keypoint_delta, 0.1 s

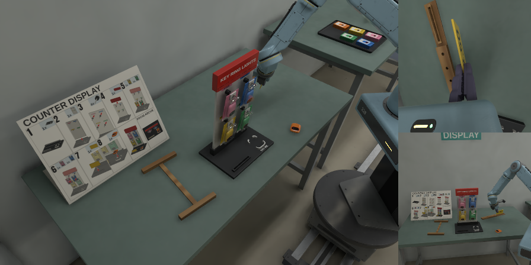R 272 758 1074, 8 90 43, 89 14 -44, 2. Base. Camera 850, 0 70 71, 100 0 0

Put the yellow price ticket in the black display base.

R515491447500500500492500504 B500500500
